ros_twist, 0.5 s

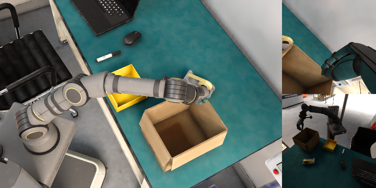R 288 -549 310, 6 -10 -99, 65 -75 11, 0, tips 12 37 104, 18 45 105, 3 46 105. Camera -251 -437 1238, 47 8 -88, 30 -95 7

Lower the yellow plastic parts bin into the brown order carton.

twist: {linear: {x: 0.113, y: 0.163, z: -0.086}, angular: {x: 0.17, y: 0.11, z: 0.07}}
gripper: {position: 0.023}
thumb: {thumb_x: 0.000, thumb_y: -0.027, thumb_z: 0.000}
index: {index_x: 0.000, index_y: 0.019, index_z: 0.001}
middle: {middle_x: 0.000, middle_y: 0.019, middle_z: 0.000}
